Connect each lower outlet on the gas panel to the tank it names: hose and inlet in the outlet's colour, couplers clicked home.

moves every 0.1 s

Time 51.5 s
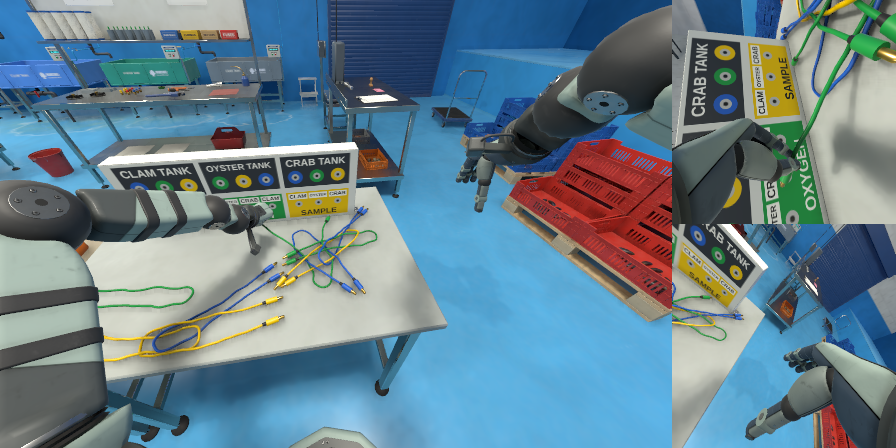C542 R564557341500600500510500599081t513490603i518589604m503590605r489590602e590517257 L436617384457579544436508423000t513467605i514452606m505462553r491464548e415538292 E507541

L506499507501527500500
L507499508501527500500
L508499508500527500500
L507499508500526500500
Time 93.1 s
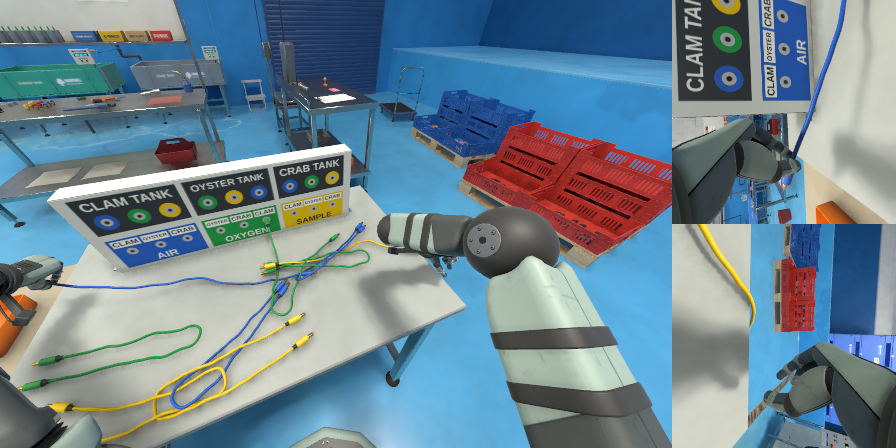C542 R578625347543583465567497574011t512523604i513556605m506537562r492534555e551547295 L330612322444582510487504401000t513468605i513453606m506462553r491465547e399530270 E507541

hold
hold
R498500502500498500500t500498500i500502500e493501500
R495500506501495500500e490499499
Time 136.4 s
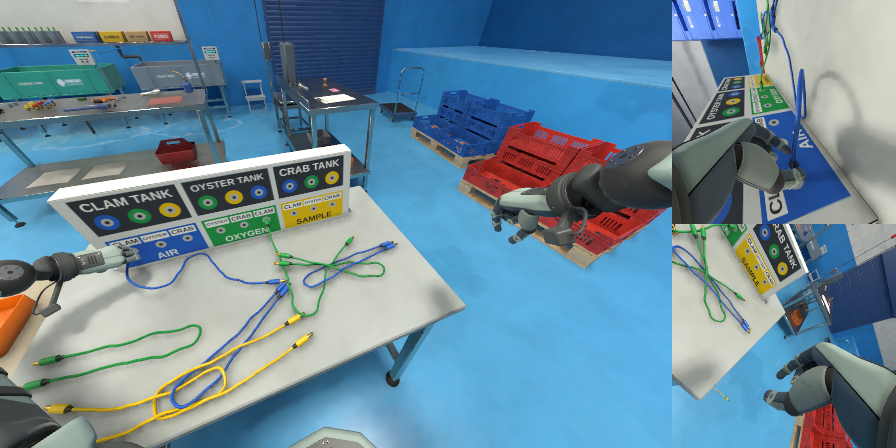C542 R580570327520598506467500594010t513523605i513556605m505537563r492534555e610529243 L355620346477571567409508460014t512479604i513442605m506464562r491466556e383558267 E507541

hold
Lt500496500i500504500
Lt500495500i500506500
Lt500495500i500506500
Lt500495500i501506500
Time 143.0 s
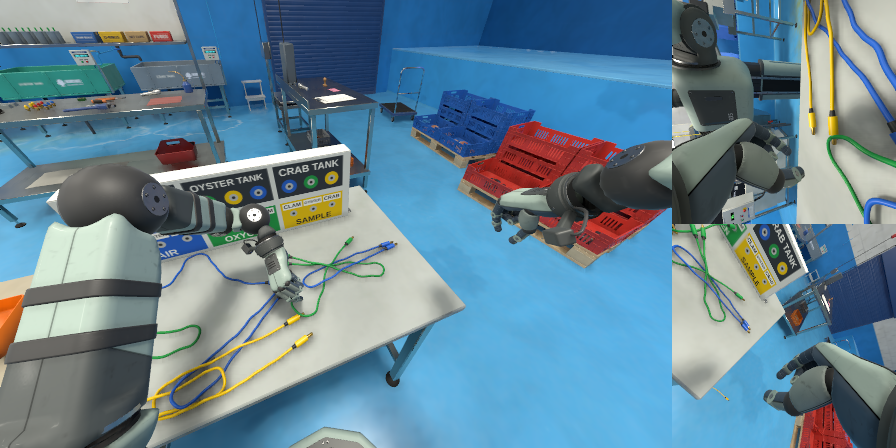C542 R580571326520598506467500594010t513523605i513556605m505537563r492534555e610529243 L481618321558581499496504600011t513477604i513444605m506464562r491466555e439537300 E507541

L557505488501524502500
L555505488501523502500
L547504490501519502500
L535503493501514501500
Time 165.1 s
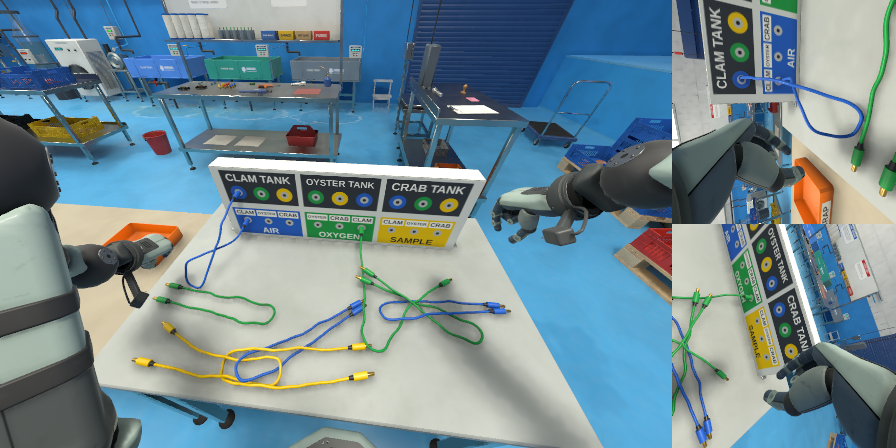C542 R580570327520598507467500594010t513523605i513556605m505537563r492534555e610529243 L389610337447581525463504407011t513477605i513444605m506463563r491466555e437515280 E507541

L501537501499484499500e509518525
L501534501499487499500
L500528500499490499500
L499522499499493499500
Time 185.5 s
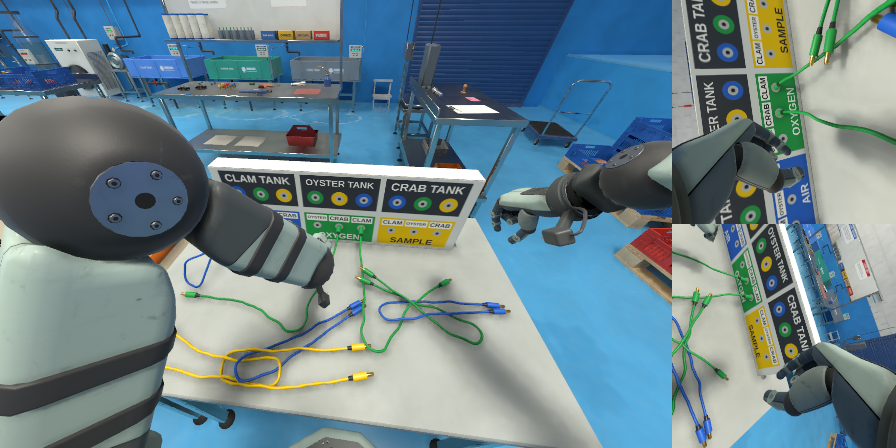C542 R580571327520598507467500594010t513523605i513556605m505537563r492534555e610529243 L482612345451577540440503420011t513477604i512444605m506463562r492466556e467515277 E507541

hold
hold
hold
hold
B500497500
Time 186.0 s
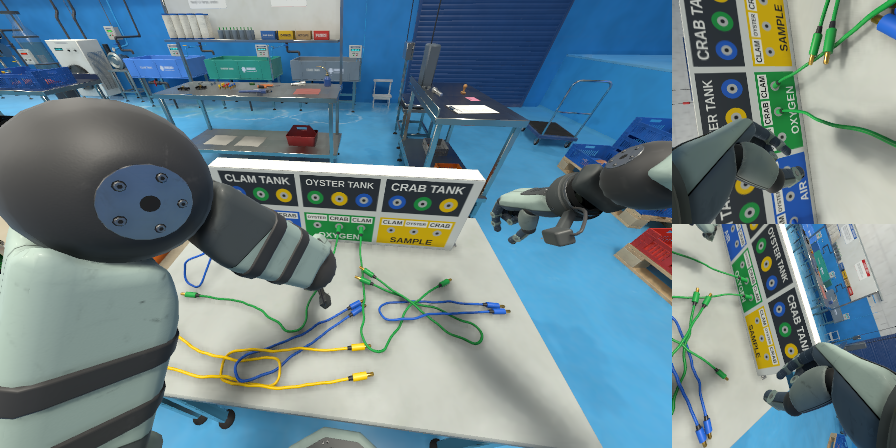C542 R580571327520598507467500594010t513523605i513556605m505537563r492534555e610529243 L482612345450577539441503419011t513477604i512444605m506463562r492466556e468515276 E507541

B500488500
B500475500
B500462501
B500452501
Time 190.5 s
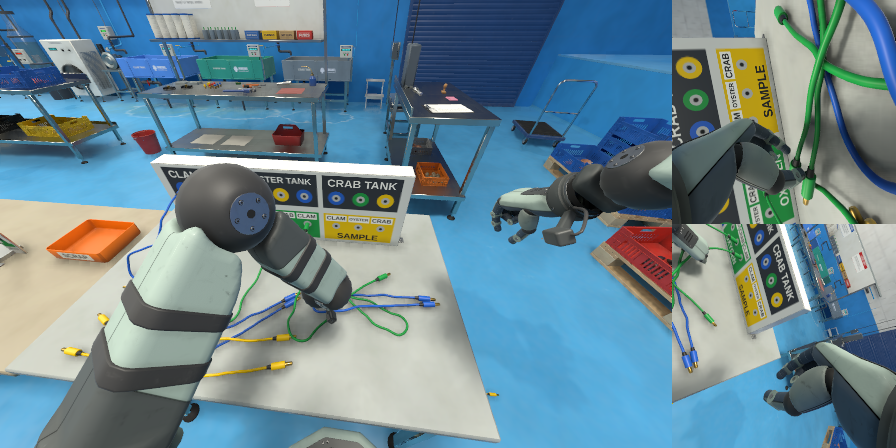C542 R580571327520598507467500594010t513523605i513556605m505537563r492534555e610529243 L484631347446574541442503419014t512479604i513442605m506463562r492466556e472533293 E507541

hold
hold
hold
Li500499500
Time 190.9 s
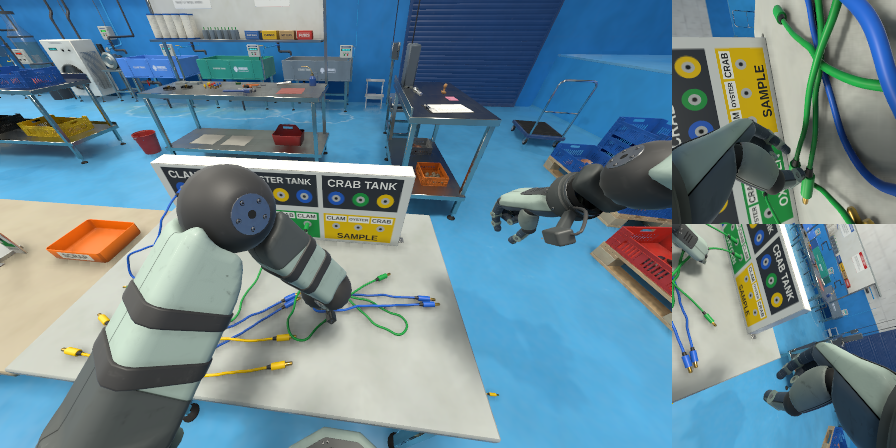C542 R580571327520598507467500594010t513523605i513556605m505537563r492534555e610529243 L483631347446574541442503418014t512479604i513442605m506463562r492466556e472533294 E507541

Lt500496500i500502500
Lt500495500i500503500
hold
Lt500496500i500503500
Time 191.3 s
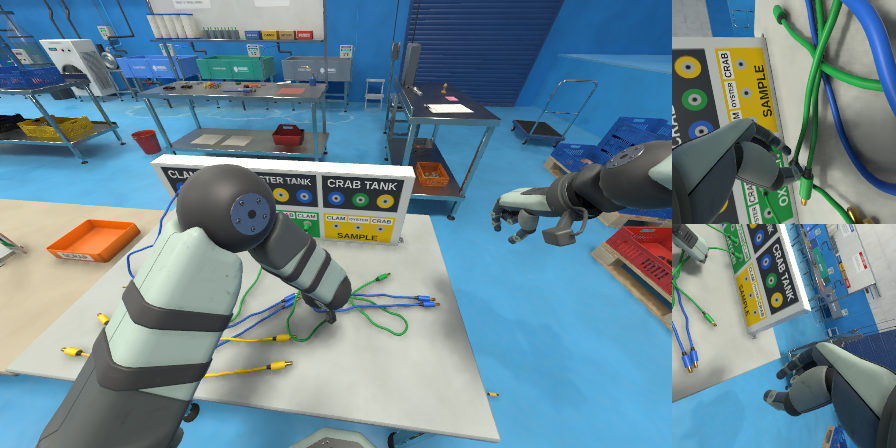C542 R580571327520598507467500594010t513523605i513556605m505537563r492534555e610529243 L483631347446574541442503418008t513474604i513445605m506463562r492466556e472533294 E507541

Lt500497500i500503500
Lt500497500i500503500
Lt500496500i500503500
Li500503500
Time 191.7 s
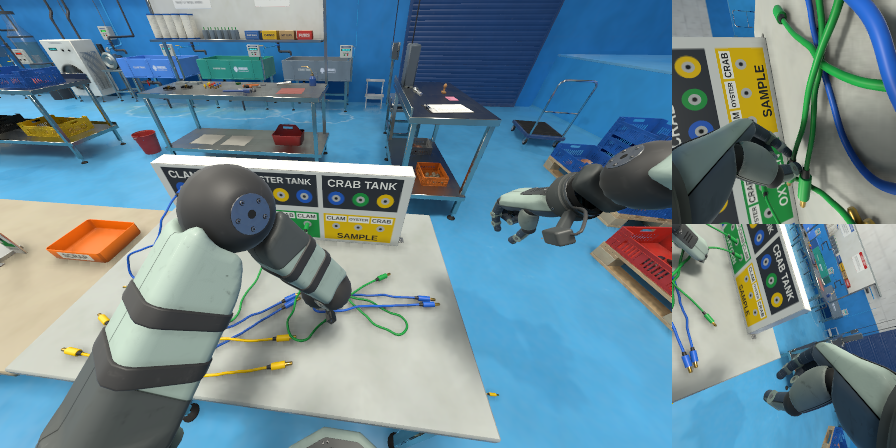C542 R580571327520598507467500594010t513523605i513556605m505537563r492534555e610529243 L483631347447574541442503418003t513471604i513448605m506463562r492466556e472533294 E507541

Lt500496500i500504500
Lt500496500
Lt500498500i501504500
Lt500496499i500504499
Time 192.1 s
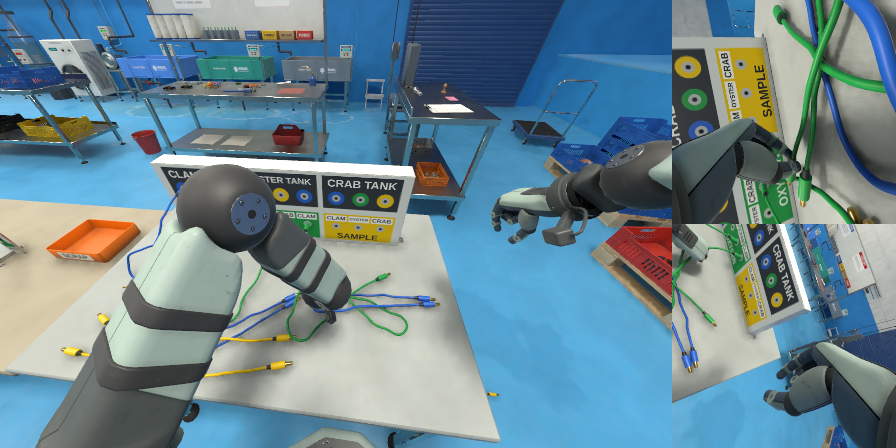C542 R580571327520598507467500594010t513523605i513556605m505537563r492534555e610529243 L483631347447574541442503418000t513469605i513450606m506463562r492466556e472533294 E507541

Lt501488495i502512495m500500498r500500498
Lt502479491i504520491m500500497
Lt502478491i504521491r500500497
Lt502479491i504520491m500500497
Lr500500498
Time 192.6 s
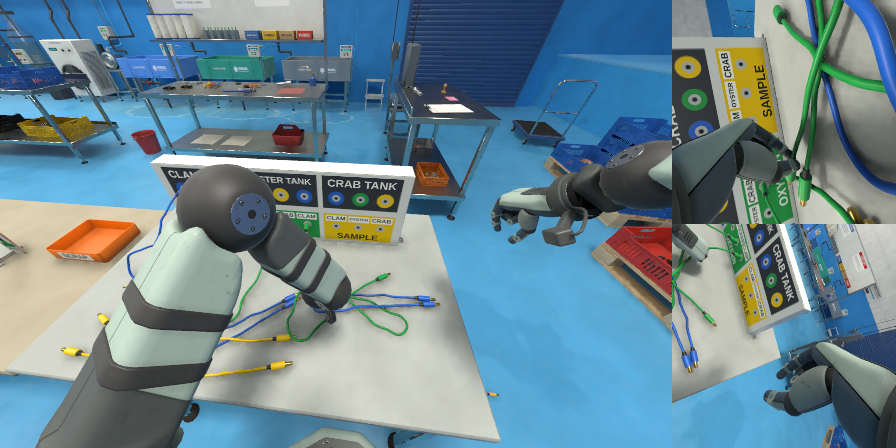C542 R580571327520598507467500594010t513523605i513556605m505537563r492534555e610529243 L483631347447574541442503419000t513467604i513452605m506463559r492466552e472533294 E507541

Lm500500497r500500498
Lr500500498
L499498499t502478490i504521490m500500497r500500498
L499496499
L496491500m500500498r500499498
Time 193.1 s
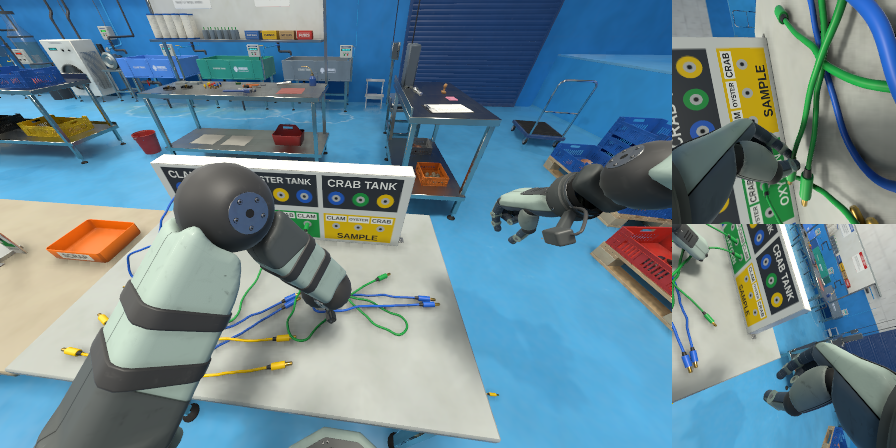C542 R580571327520598507467500594010t513523605i513556605m505537563r492534555e610529243 L483630347447574541442503419000t513467604i514452605m506463555r492466550e471533293 E507541

L491486501
L483481502m500499498r500499498
L474476503
L466473505
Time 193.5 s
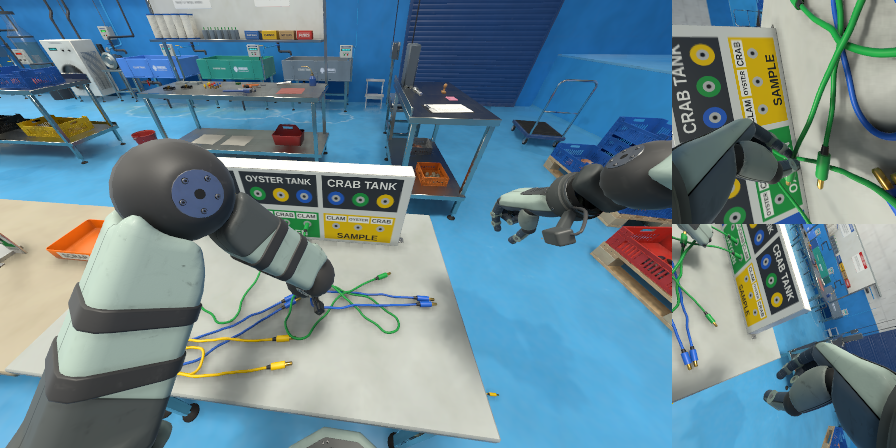C542 R580571327520598507467500594010t513523605i513556605m505537563r492534555e610529243 L475622349446574541442504419000t513467604i514452605m506462553r492465548e463526291 E507541

L459472507499501499500
L455475507t502478490r500499499
L452479506499502499500
L451485504499504499500
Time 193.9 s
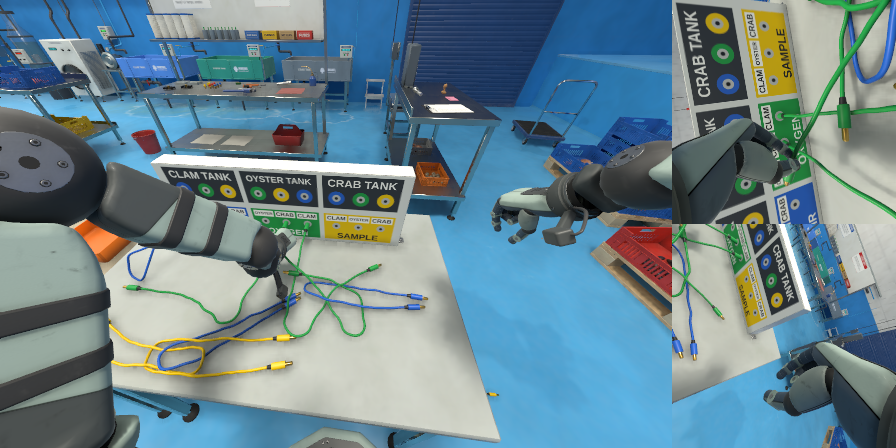C542 R580571327520598507467500594010t513523605i513556605m505537563r492534555e610529243 L456612352448575542440503420000t513467604i514452605m506462553r492464547e441518284 E507541

L449489504499505498500e425505480
L448494503498506498500e425514477
L447497503498508498500e431519473
L453499505499510498500e441523473
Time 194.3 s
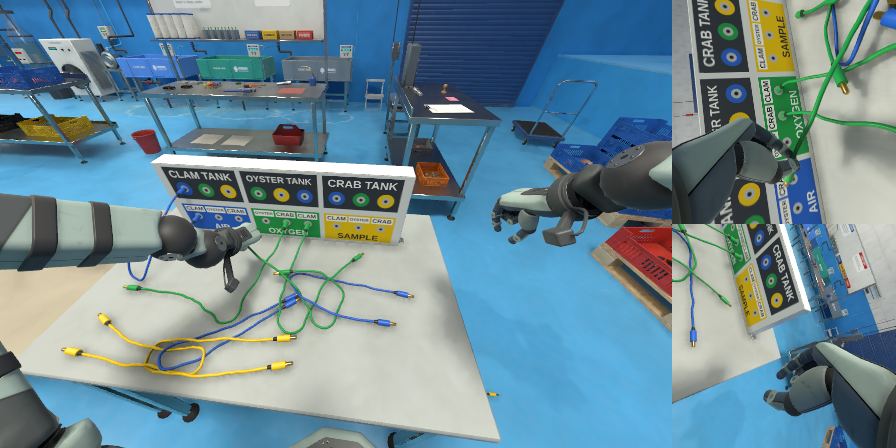C542 R580571327520598507467500594010t513523605i513556605m505537563r492534555e610529243 L434610353455577544433503426000t513467604i514452605m506462553r492464547e410522273 E507541

L462500507499513498500
L473500511499516499500
L485500516500519500500
L497501519500522500500
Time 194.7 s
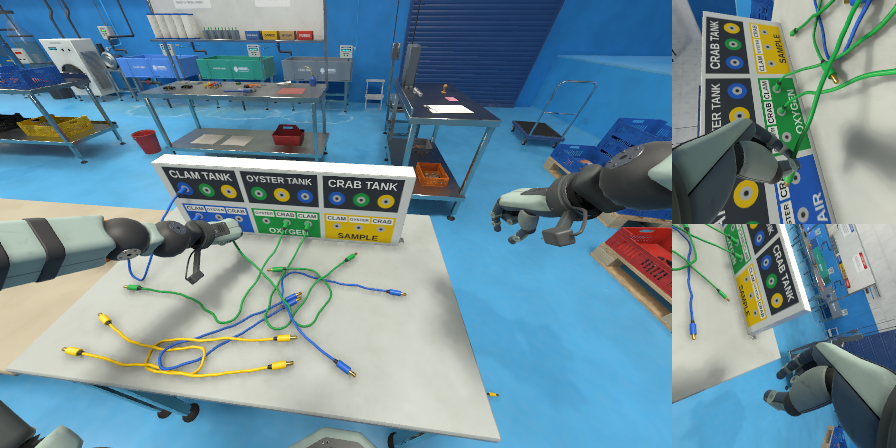C542 R580571327520598507467500594010t513523605i513556605m505537563r492534555e610529243 L425610359468579553417504444000t513467604i514452605m506462553r492464547e396532267 E507541

L506502521500525500500
L512503520500527500500
L515505518500527499500
L515508514500526498500
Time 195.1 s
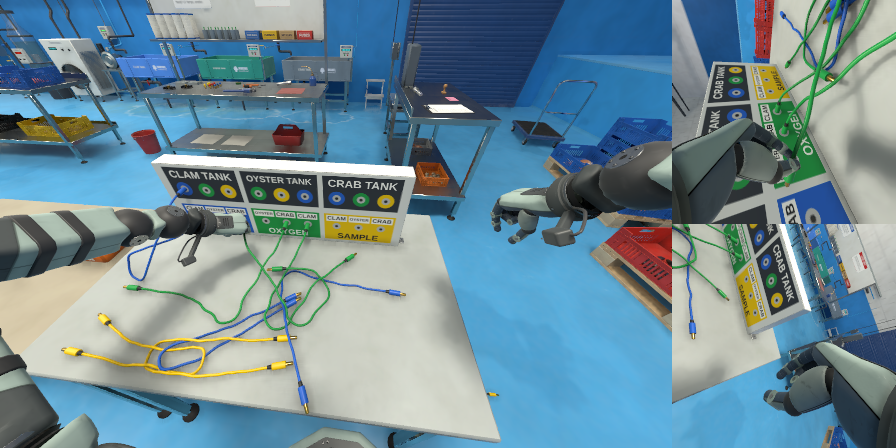C542 R580571327520598507467500594010t513523605i513556605m505537563r492534555e610529243 L430613368491579561402505480000t513467604i514452605m506462553r492464547e396538275 E507541

L515510510501524497500
L514513507501520497500
L511514506500516498500
L508514505500511499500
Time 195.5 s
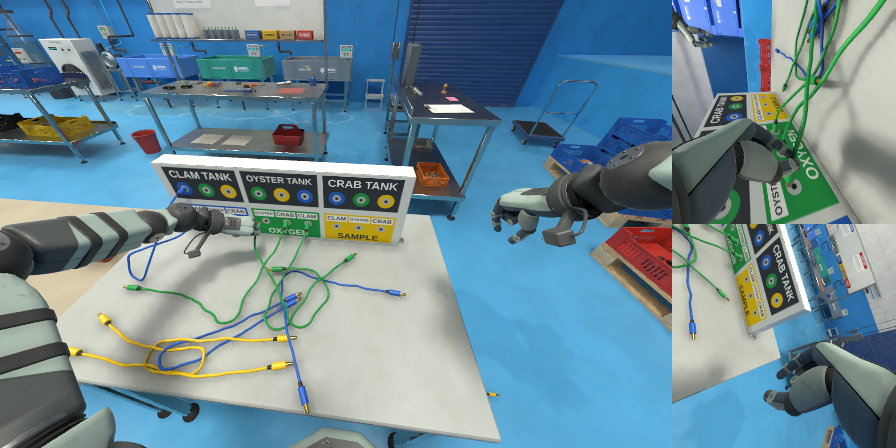C542 R580571327520598507467500594010t513523605i513556605m505537563r492534555e610529243 L436619372511579561401508507000t513467604i514452605m506462553r492464547e399546284 E507541

L505513504500506499500
L503510502
L501506502
L500503501501500500500
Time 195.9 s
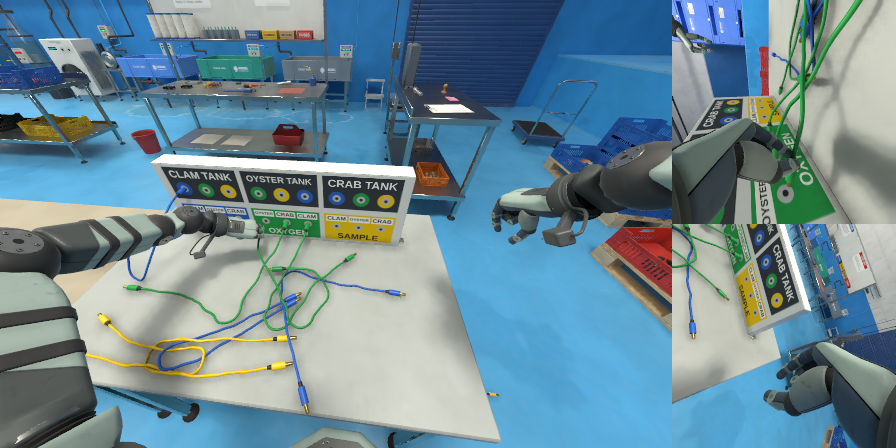C542 R580571326520598507467500594010t513523605i513556605m505537563r492534555e610529243 L437623373513579560401509511000t513467604i514452605m506462553r492464547e400551288 E507541

hold
hold
hold
hold
hold
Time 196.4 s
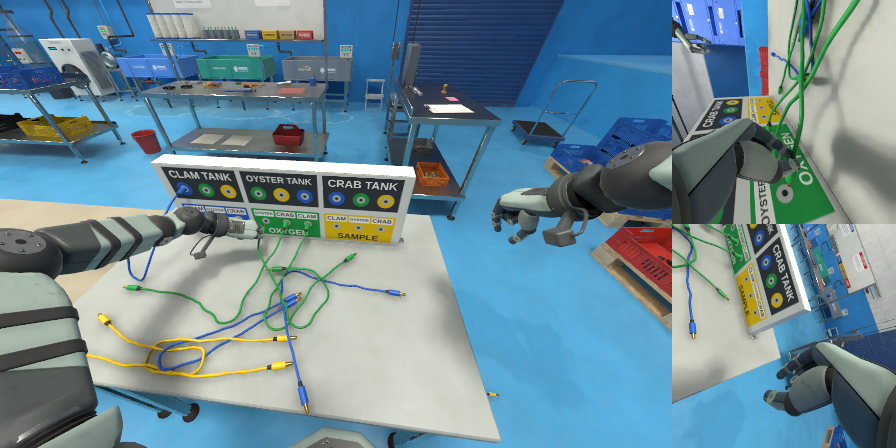C542 R580571327520598507467500594010t513523605i513556605m505537563r492534555e610529243 L437623374513578561401509511000t513467604i514452605m506462553r492464547e400551288 E507541

L501499498
hold
L501499499
hold
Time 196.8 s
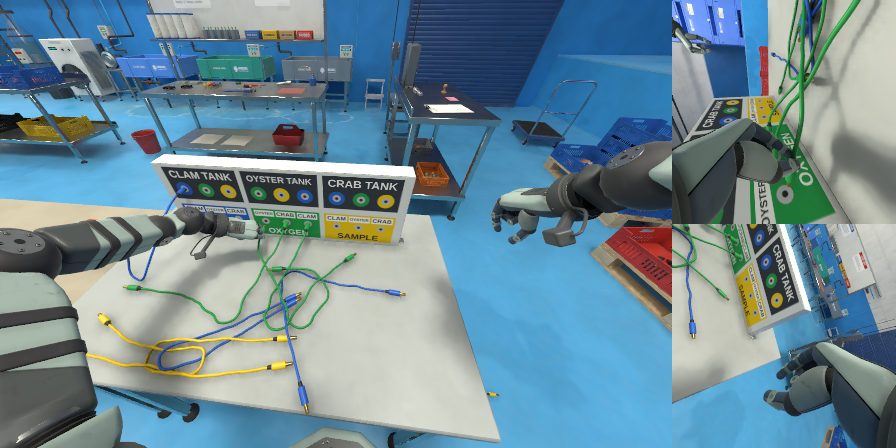C542 R580571327520598507467500594010t513523605i513556605m505537563r492534555e610529243 L437623374513578561401509511000t513467604i514452605m506462553r492464547e400551288 E507541

hold
hold
L500498501
L500496504
L501495507
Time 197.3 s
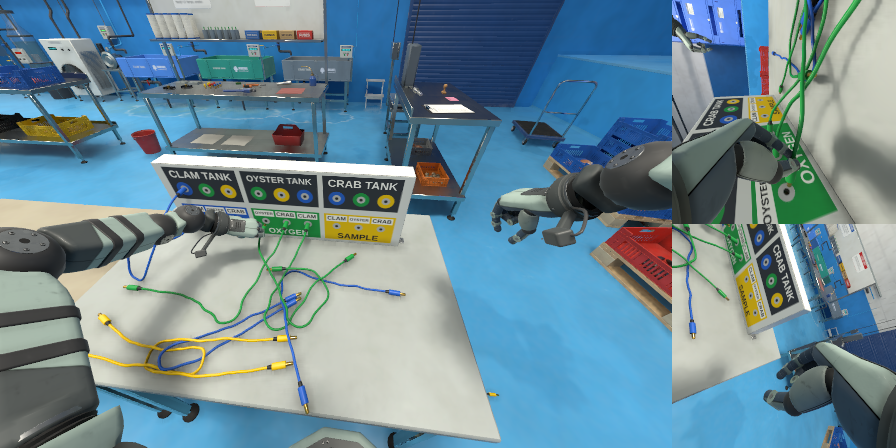C542 R580571327520598507467500594010t513523605i513556605m505537563r492534555e610529243 L437622375513578561401509511000t513467604i514452605m506462553r492464547e400551289 E507541

L501495509
L501497508
L501498506
L500498506
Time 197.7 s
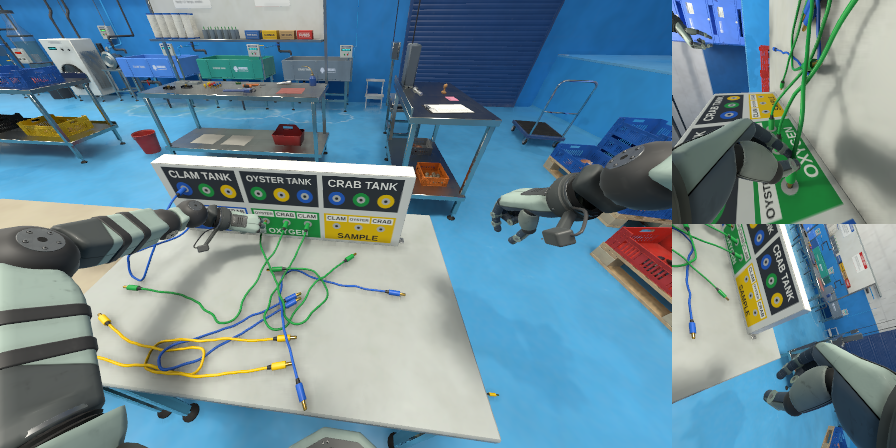C542 R580571327520598507467500594010t513523605i513556605m505537563r492534555e610529243 L438621378513578561401509511000t513467604i514452605m506462553r492464547e402553291 E507541

L500498505500499500500
L500498505500497500500
L500497506
L500498505501498500500
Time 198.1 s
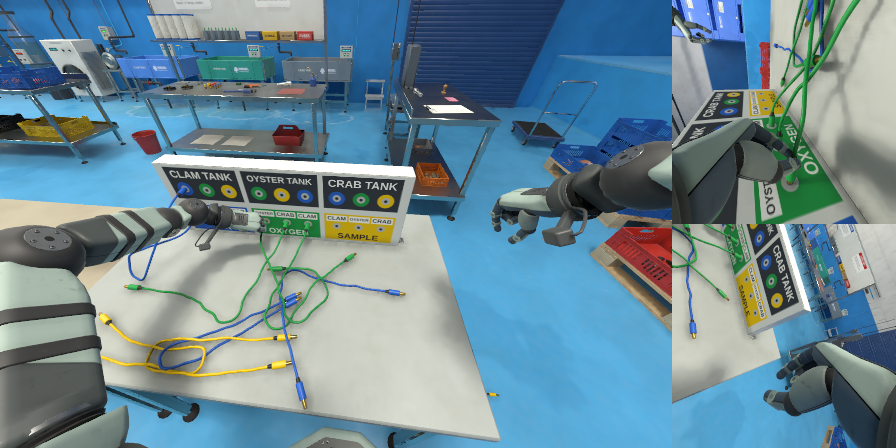C541 R580571327520598507467500594010t513523605i513556605m505537563r492534555e610529243 L437621380512579560401509508000t515467604i514452605m506462553r492464547e403554293 E507541

hold
hold
hold
L499498504503499500500
L499498505505499500500
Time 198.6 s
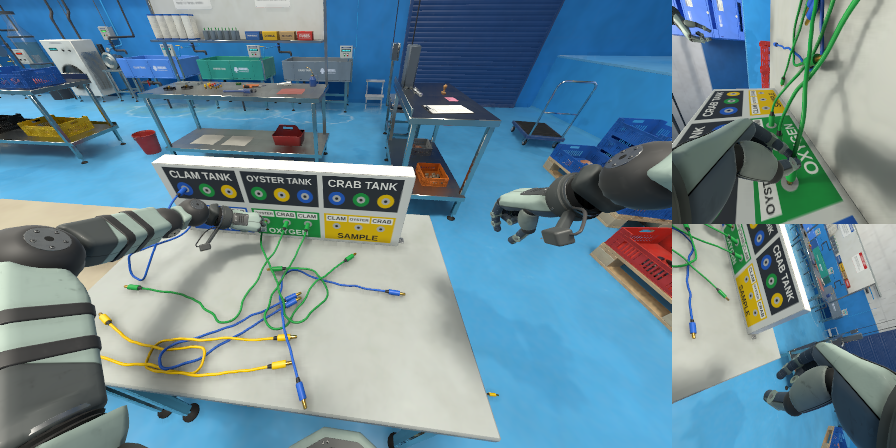C542 R580571327520598507467500594010t513523605i513556605m505537563r492534555e610529244 L437621380512578561401509508000t515466604i514451605m506462553r492464547e403553292 E507541

L499498506506499499500
L499500504506499499500
L499498505506498499500
L499498507505499500500
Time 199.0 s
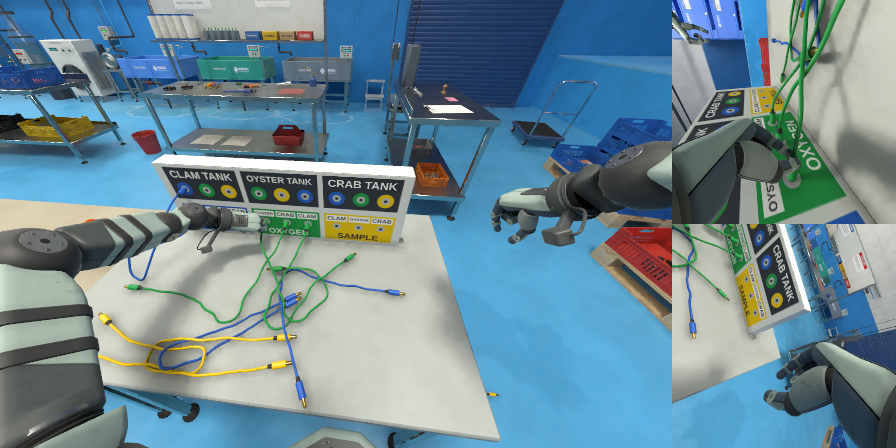C541 R580571327520598507467500594010t513523605i513556605m505537563r492534555e610529244 L437621381512574567401509507000t515466604i514451605m506462553r492464547e402554292 E507541

L499498508504499500500
L499499509
L499499509
hold
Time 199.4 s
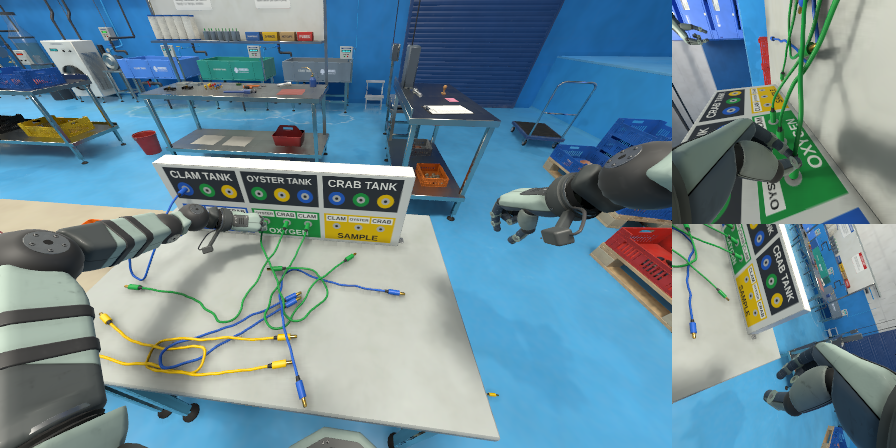C541 R580571327520598507467500594010t513523605i513556605m505537563r492534555e610529244 L437621383512572568401509507000t517466604i514452605m506462553r492464547e402555293 E507541

L499499508
hold
Lt499475488i504524488
L499499509t500473485i505527485
L499499511t500472485
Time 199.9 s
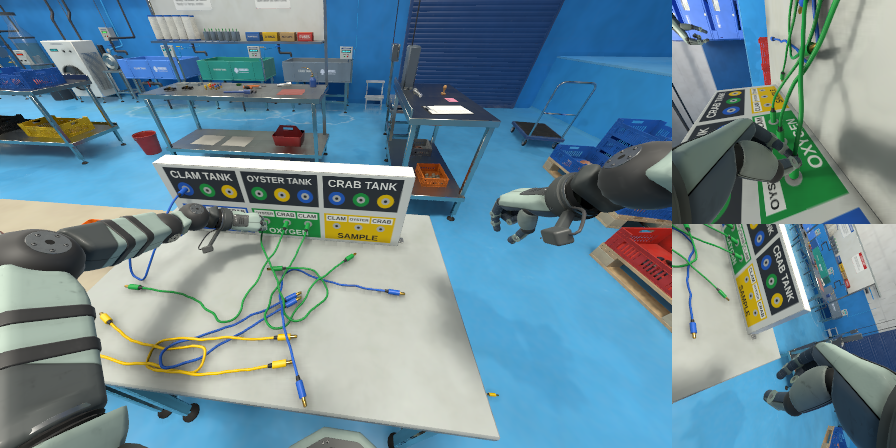C541 R580571327520598507467500594010t513523605i513556605m505537563r492534555e610529245 L437621383512572568401509508000t517466604i514452605m506462553r492464547e402555293 E507541

L499498513i505528484
L499498515
L499499516
L499499517
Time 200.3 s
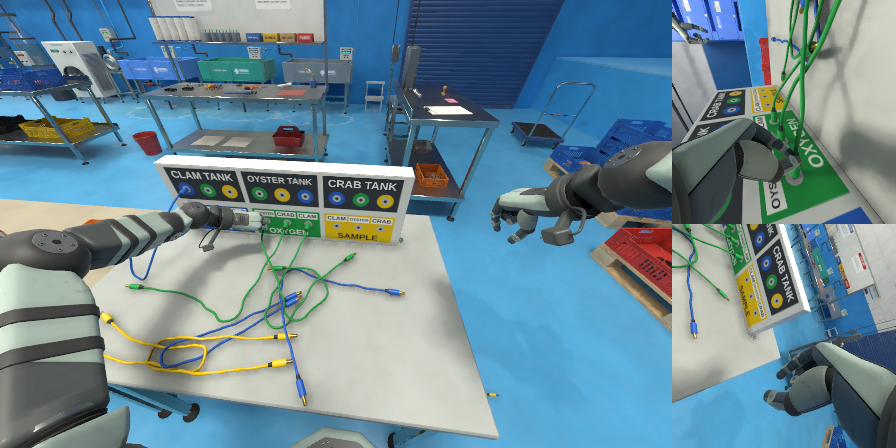C541 R580570328520598507467500594010t513523605i513556605m505537563r492534555e610529245 L437621384512573567401509508000t518465604i515452605m506462553r492464547e403556295 E507541

hold
hold
L498500517
hold
hold
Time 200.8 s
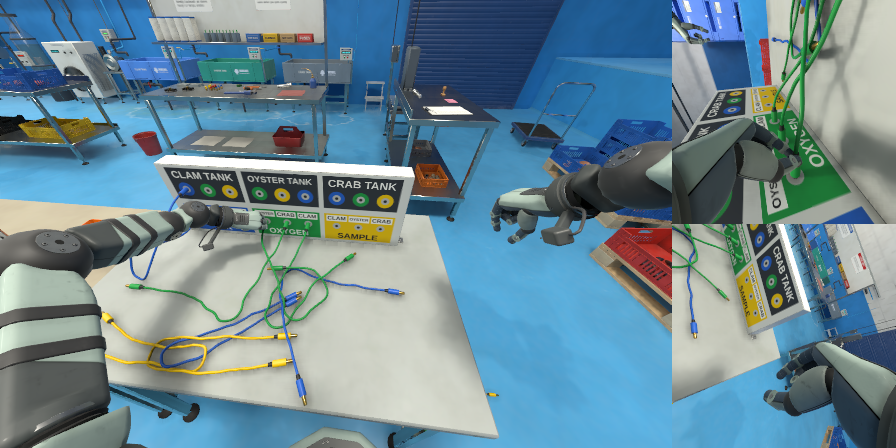C541 R580570328520598507467500594010t513523605i513556605m505537563r492534555e610529246 L437620384513573567401509508000t518465604i515452605m506462553r492464547e403556295 E507541

Lt500470482i505531481
L498501517504498500500t501467479i506533478
L498501518
L497501519505497500500i506534478
